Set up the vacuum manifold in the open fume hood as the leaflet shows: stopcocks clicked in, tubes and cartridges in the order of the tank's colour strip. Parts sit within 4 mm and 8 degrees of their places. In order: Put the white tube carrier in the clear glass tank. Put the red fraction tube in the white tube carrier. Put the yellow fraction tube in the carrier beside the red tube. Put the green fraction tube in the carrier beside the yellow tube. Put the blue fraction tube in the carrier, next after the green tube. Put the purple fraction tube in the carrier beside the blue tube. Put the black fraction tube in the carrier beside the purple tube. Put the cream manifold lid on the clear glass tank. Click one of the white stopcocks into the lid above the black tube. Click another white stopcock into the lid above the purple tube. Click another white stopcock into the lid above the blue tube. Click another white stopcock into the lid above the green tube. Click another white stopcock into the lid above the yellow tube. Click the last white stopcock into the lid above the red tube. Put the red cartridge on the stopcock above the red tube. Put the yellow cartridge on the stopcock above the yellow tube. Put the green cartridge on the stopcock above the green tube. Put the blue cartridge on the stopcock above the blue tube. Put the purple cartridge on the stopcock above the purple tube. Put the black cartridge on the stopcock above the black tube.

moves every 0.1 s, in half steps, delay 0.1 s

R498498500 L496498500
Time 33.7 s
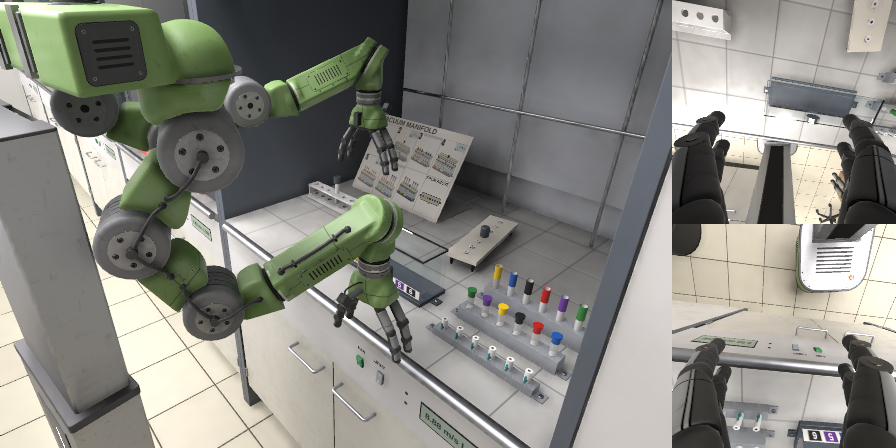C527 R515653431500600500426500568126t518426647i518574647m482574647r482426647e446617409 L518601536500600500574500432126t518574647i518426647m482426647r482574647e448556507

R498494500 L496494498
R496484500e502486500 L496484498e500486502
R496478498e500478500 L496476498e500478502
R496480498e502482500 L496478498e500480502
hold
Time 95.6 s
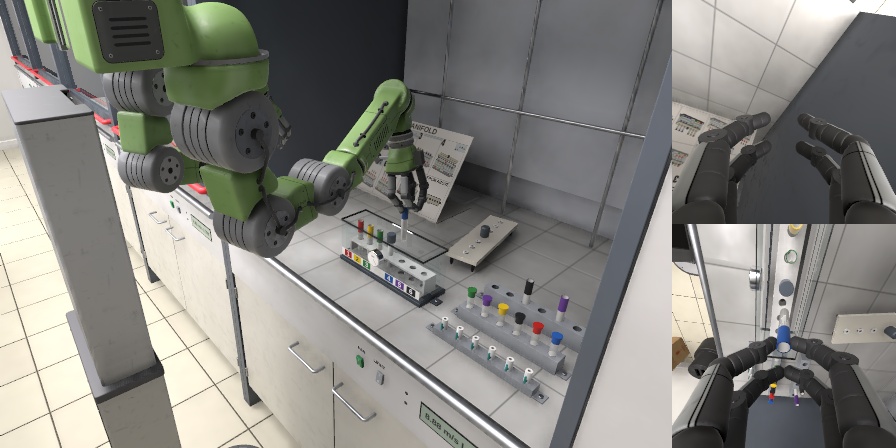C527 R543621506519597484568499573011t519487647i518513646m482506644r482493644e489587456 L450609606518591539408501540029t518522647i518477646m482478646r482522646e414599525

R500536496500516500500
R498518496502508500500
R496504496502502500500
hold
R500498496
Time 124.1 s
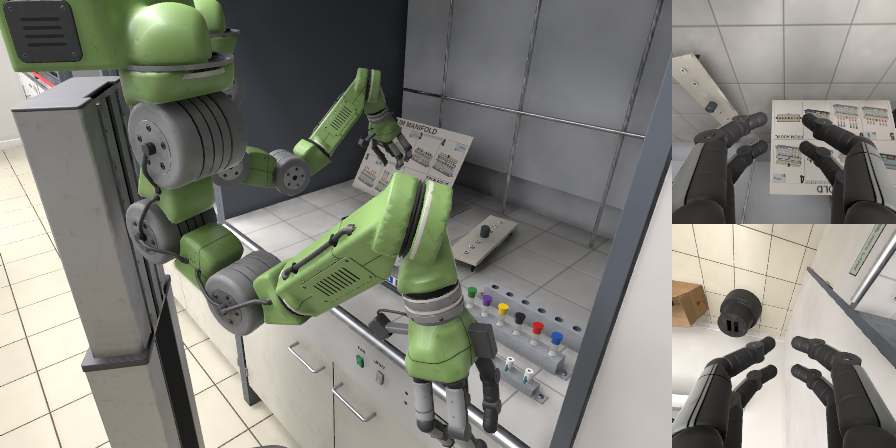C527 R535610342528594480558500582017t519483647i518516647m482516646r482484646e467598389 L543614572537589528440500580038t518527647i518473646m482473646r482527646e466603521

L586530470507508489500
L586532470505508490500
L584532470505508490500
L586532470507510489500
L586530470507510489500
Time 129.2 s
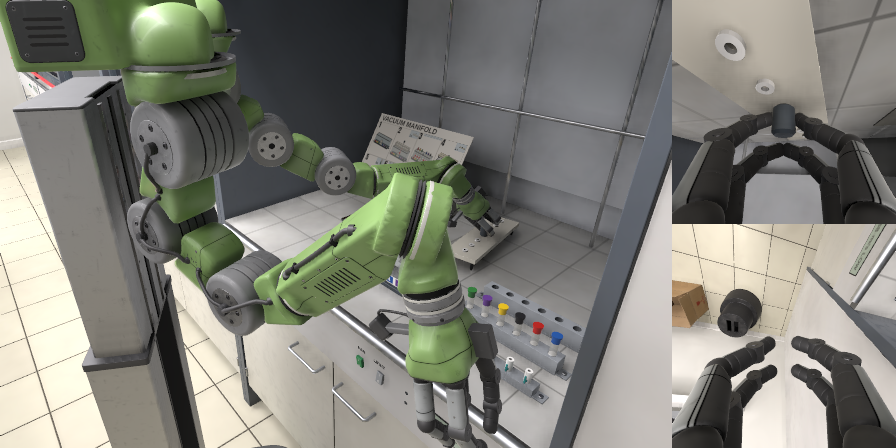C527 R535610342528594480558500582017t519483647i518516647m482516646r482484646e467598389 L608656550561574529457500590019t519517646i518482646m482495641r482505641e495599514

L495452494
L493438489500498500500
L486432473500494500500
L478428460500488500500
L473428446500484502500
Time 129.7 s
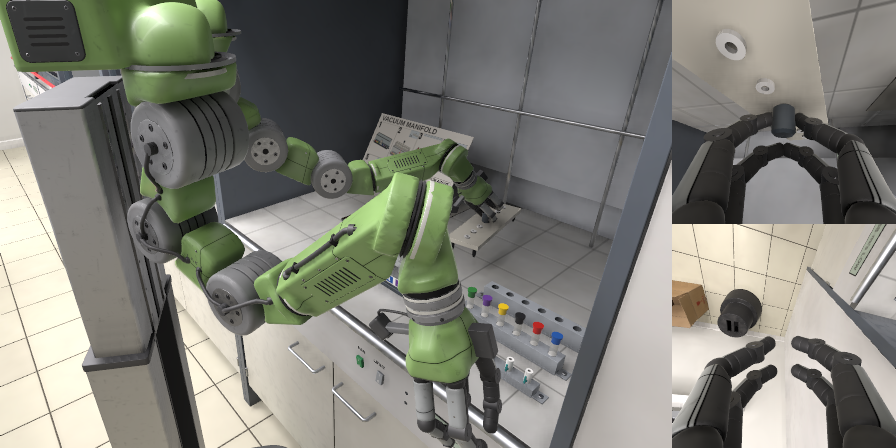C527 R535610342528594480558500582017t519483647i518516647m482516646r482484646e467598389 L606641546560574531455500589019t519517646i518482646m482495641r482505641e493600512

L470430434500482500500
L468430431500482500500
L468432431500482502500
L468430431500480502500
L468430431500480500500
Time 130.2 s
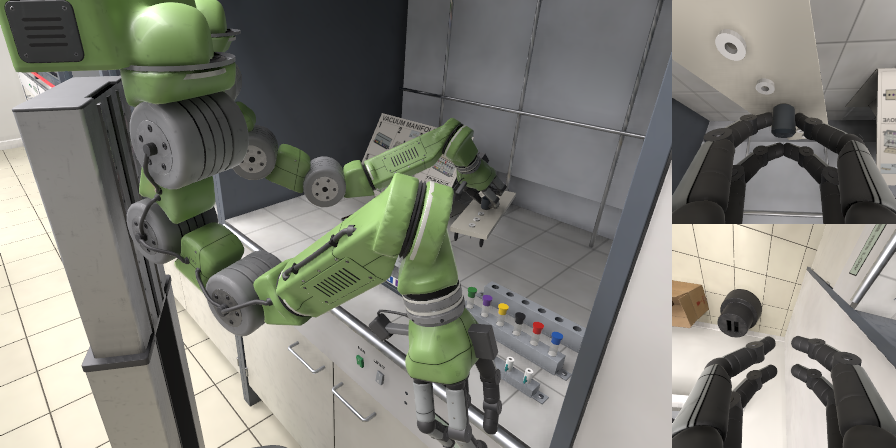C527 R535610342528594480558500582017t519483647i518516647m482516646r482484646e467598389 L598623529554574540441500581019t519517646i518482646m482495641r482505641e490601502

L468430433500480500500
L468432433498480502500
L468434435498482502500
L470438438500484500500
L473446448500486500500
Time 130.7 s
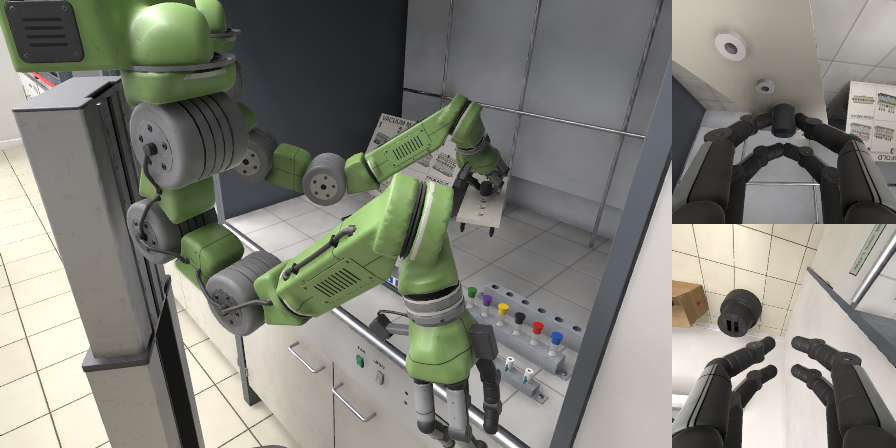C527 R535610342528594480558500582017t519483647i518516647m482516646r482484646e467598389 L589605511547574548428500570019t519517646i518482646m482495641r482505641e492595491

L478454458500486502500
L483466467500490502500
L486474477500494500500
L489484489500496500500
L493490495
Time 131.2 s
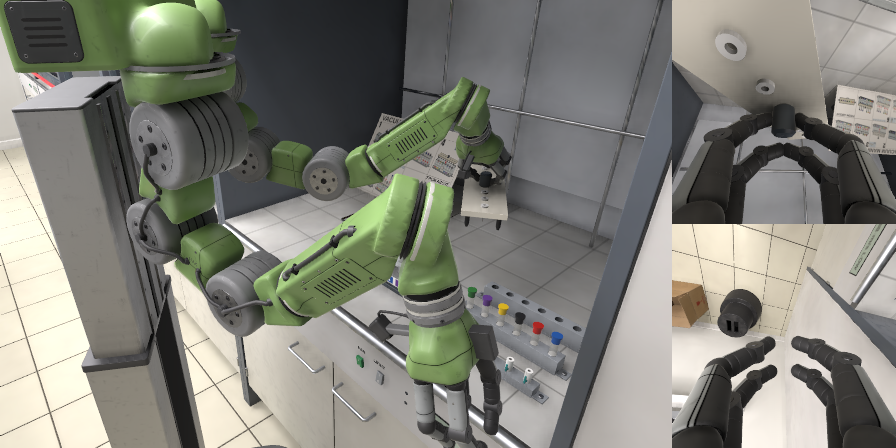C527 R535611341528594480558500582017t519483647i518516647m482516646r482484646e467598389 L585596501542574552422500563019t519517646i518482646m482495641r482505641e493589484

L496494498498498500500
hold
hold
L496498502
hold
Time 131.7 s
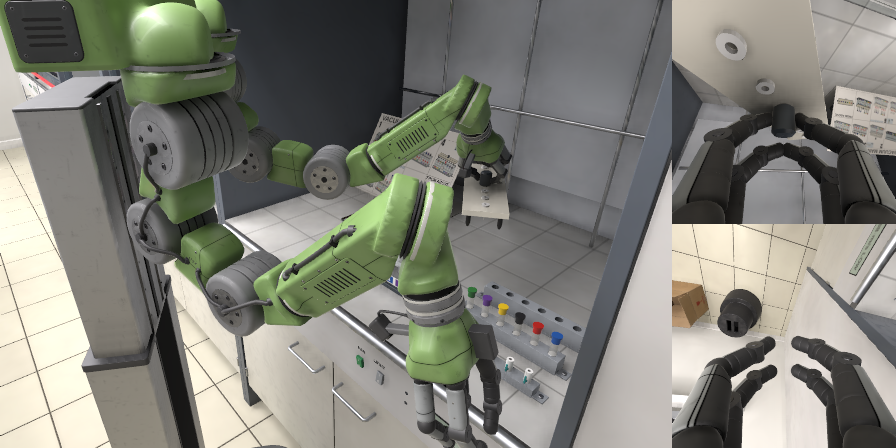C527 R535611342528594480558500582017t519483647i518516647m482516646r482484646e467598389 L584595501542574552422500562019t519517646i518482646m482495641r482505641e494588484

hold
hold
L494498505
hold
Li501538478r500478487
hold
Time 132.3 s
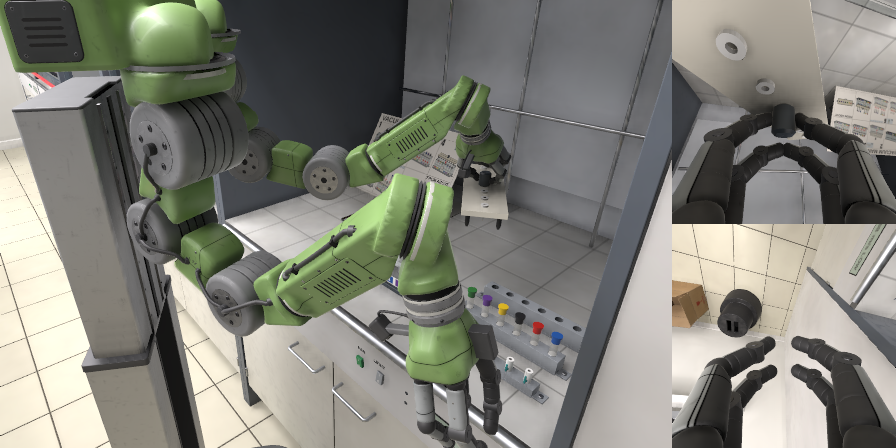C527 R535610342528594480558500582017t519483647i518516647m482516646r482484646e467598389 L584595501542574552422500562019t519517646i518482646m482495641r482505641e493589484

hold
B499500504
B498499514
L496496502500500500500 B496499529
B493498544
B491498556
L492496503 B491497565
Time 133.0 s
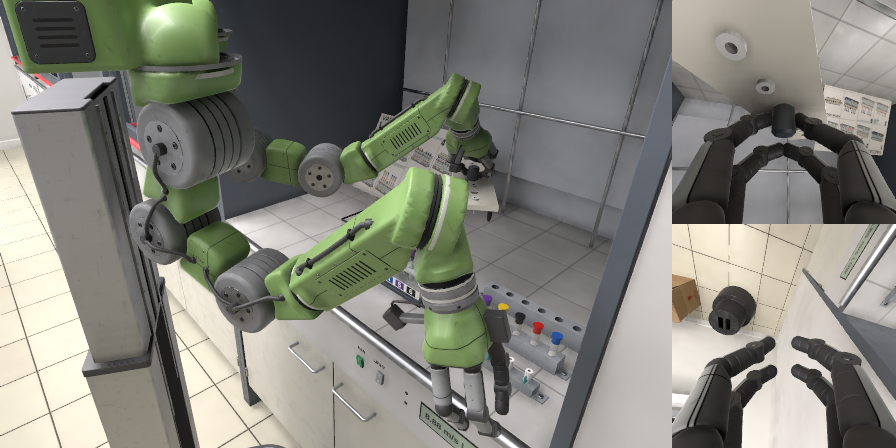C527 R542611350530594483551500586017t519483647i518516647m482516646r482484646e469598392 L578596513537574556417500555019t519517646i518482646m482495641r482505641e489588489

B490497569
B489497570
B490497567
B492497560
B493498550
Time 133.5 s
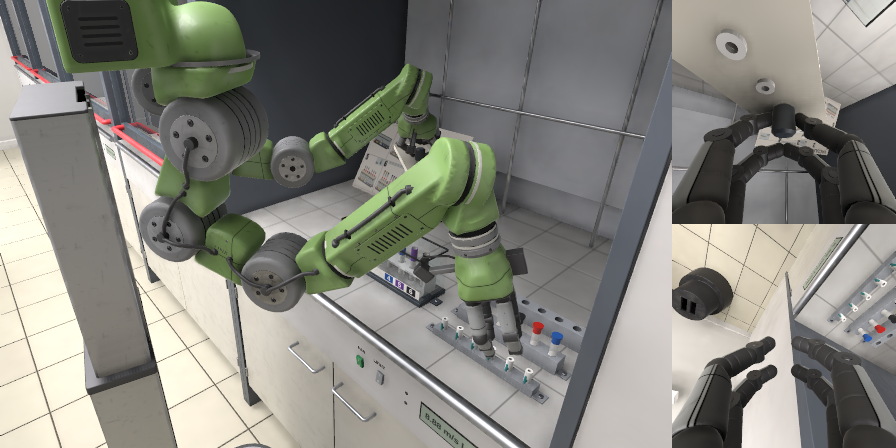C527 R557610381533594491527500596017t519483647i518516647m482516646r482484646e477598403 L550595548522574563405500532019t519517646i518482646m482495641r482505641e471589502

Li501538478 B494499538
Li501538478 B496499523
Li501538478
Li501538478
Li501538478
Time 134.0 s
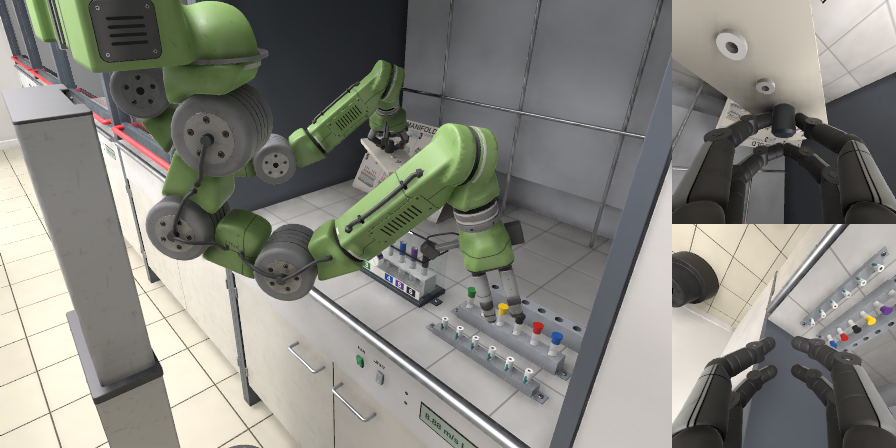C527 R561610397534594495515500599017t519483647i518516647m482516646r482484646e479598409 L535595562514574565402500521019t519517646i518482646m482495641r482505641e461588506

Li501538478
Li501538478
Li501538478
Li501538478
Li501538478
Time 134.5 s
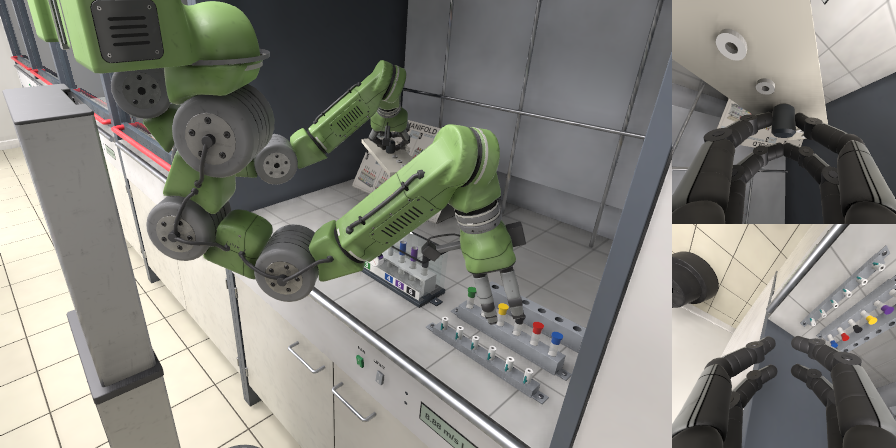C527 R562611396534594495515500599017t519483647i518516647m482516646r482484646e479598409 L535596561514574565402500521019t519517646i518482646m482495641r482505641e461589506

Li501538478
Li502538478
Li502538478
L496498496i502538478
L497502492500496500500i502538478
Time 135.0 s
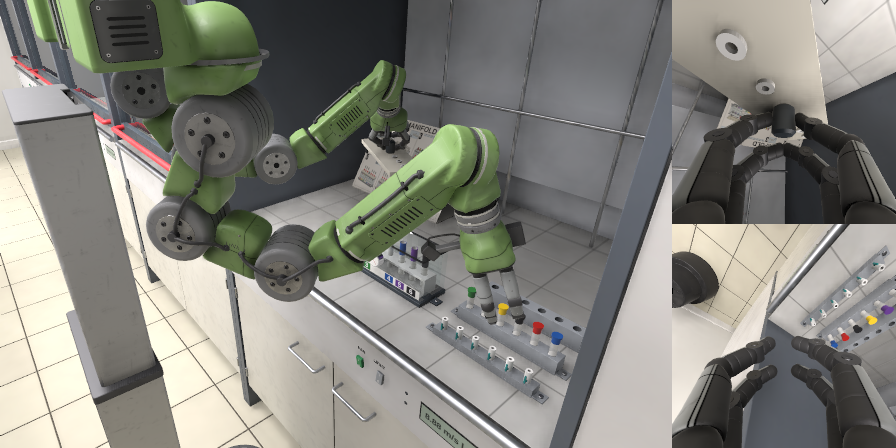C527 R562611396534594495515500599017t519483647i518516647m482516646r482484646e479598409 L535595561514574565402500521019t519517646i518482646m482495641r482505641e461588506

L503508486500492500500i502538478
L508514477500490500500i502538478
L513524465500486500500i502538478
L518530452500480498500i502538478
L521538444500476498500i502538478
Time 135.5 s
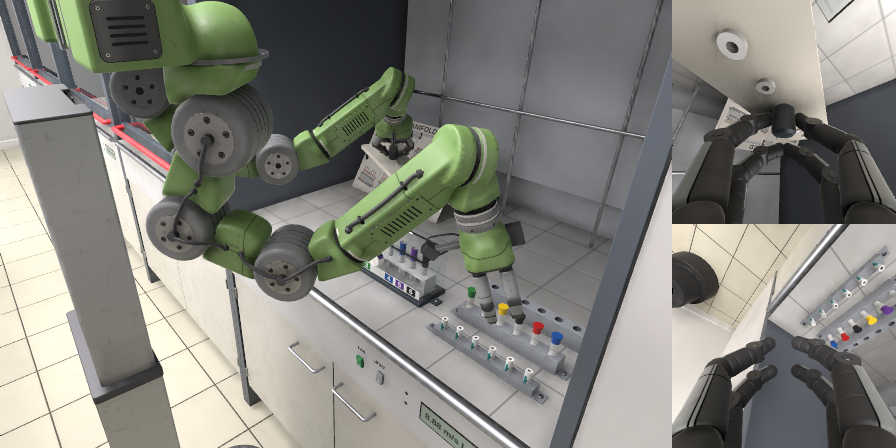C527 R561610396534594495515500599017t519483647i518516647m482516646r482484646e479598409 L537599556508574567401500513019t519517646i518482646m482495641r482505641e464588503

L524544438500474500500i502538478
L524546436498472500500i502538478
L522542438498472498500i502538478
L521536446500478498500i502538478
L516530456500482498500i502538478
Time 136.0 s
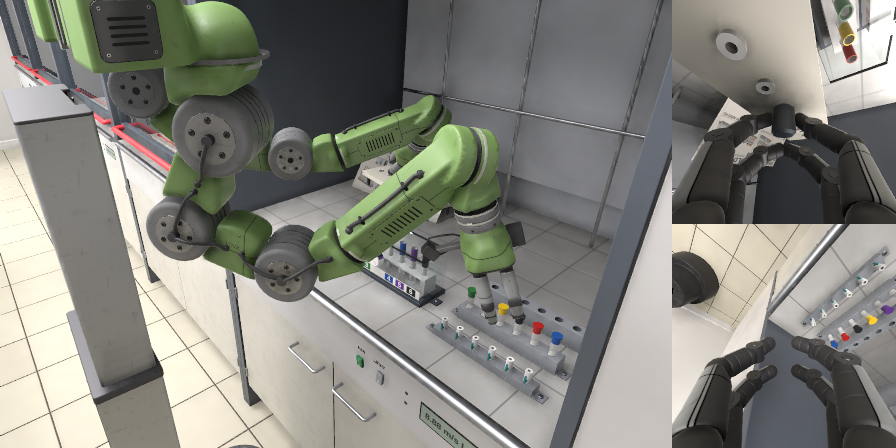C527 R562611396534594495516500599017t519483647i518516647m482516646r482484646e479598409 L544612540491574567401500487019t519517646i518482646m482495641r482505641e473581495

L509520467498486498500i502538478
L504512478498492498500i502538478
L501504488498496498500i502538478
L497500494i502538478
L496498496i502538478
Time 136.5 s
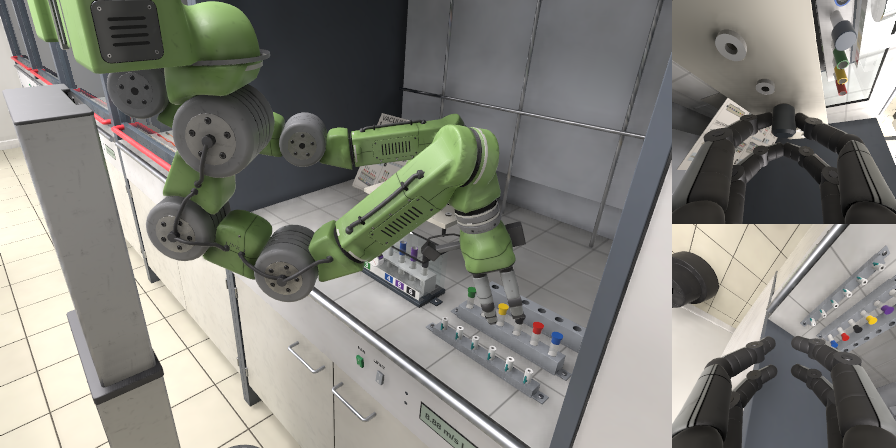C527 R561611396534594495515500599017t519483647i518516647m482516646r482484646e479598409 L548618531484574565403500475019t519517646i518482646m482495641r482505641e480572491

L496498498500500500500i502538478
Li502538478
Li502538478
Li502538478
L492496499i502538478
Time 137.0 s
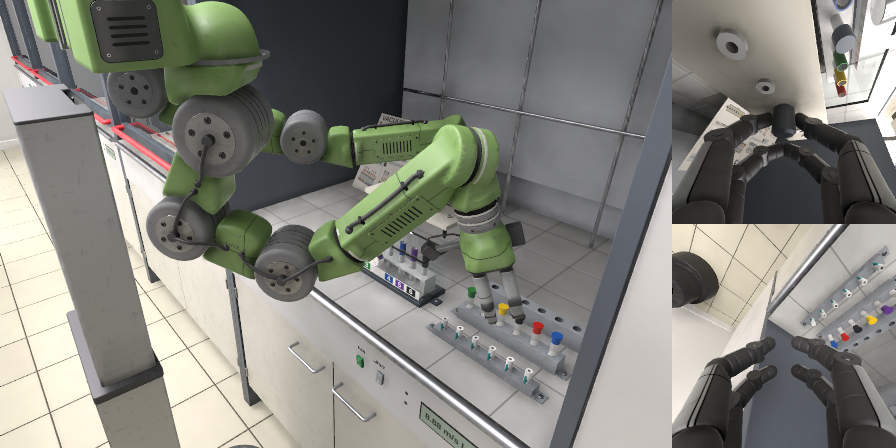C527 R561611396534594495515500599017t519483647i518516647m482516646r482484646e479598409 L548618531483574565403500475019t519517646i518482646m482495641r482505641e480571491

L488496495i502538478
L481496488i502538478
L474496482500498500500i502538478
L466498475i502538478
L459498470500498502500i502538478
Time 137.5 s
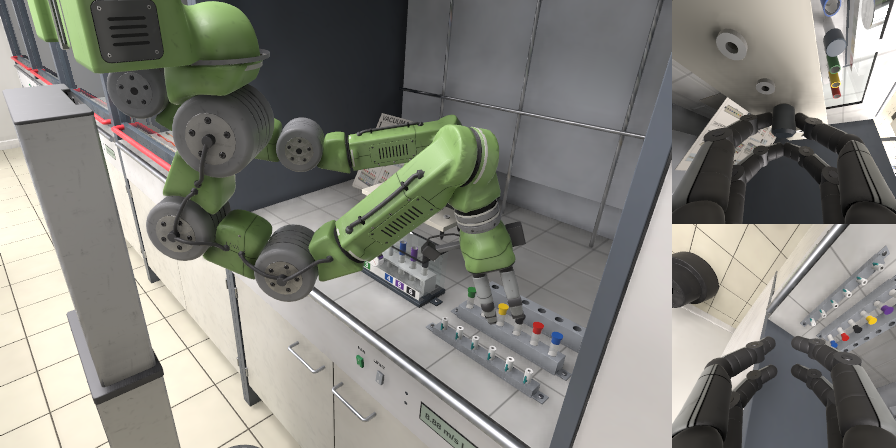C527 R561611396534594495515500599017t519483647i518516647m482516646r482484646e479598409 L545618529483574565403500475019t519517646i518482646m482495641r482505641e478576490

L455500464500496502500i502538478
L455500464i502538478
L459504468500496502500i502538478
L466508475i502538478
L481518486i502538478
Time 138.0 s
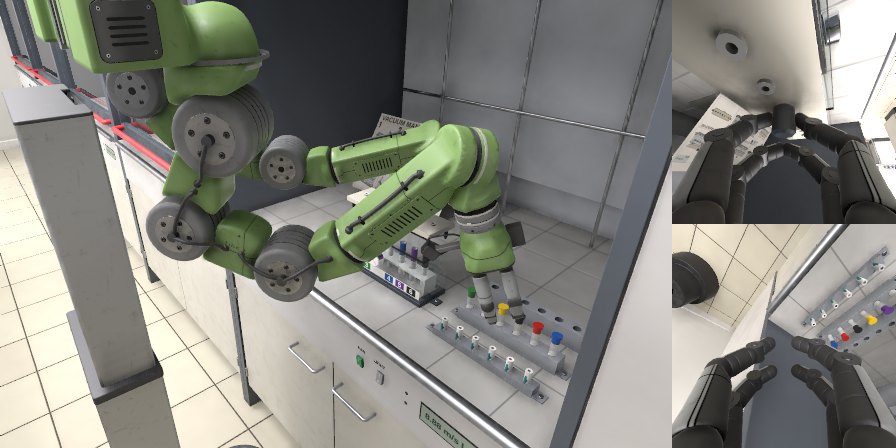C527 R561610396534594495515500599017t519483647i518516647m482516646r482484646e479598409 L535619520482574565404500473019t519517646i518482646m482495641r482505641e469584486

L492524497502498502500i502538478
L496522500i502538478
L498518500i502538478
L496516500i502538478
L494512501i502538478
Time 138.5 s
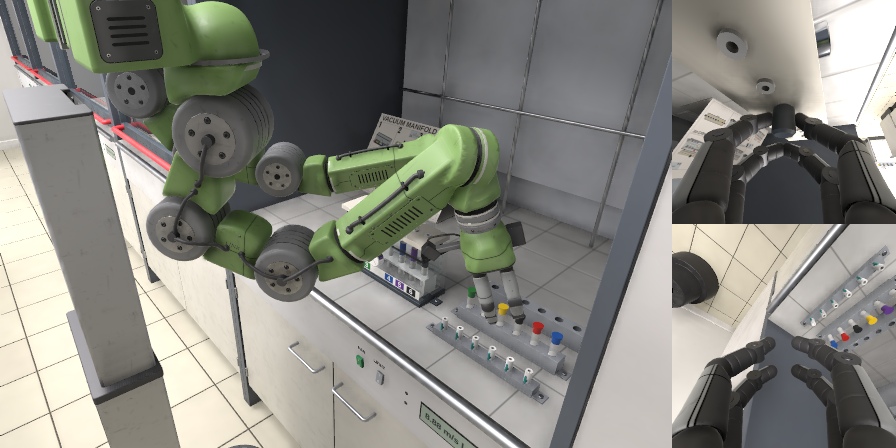C527 R562611396534594495515500599017t519483647i518516647m482516646r482484646e479598409 L533625518480573565404499472019t519517646i518482646m482495641r482505641e468587485

L494508499i502538478
L496504498i502538478
L496502500i502539478
L498500500t499474487i502539478
Li502538478
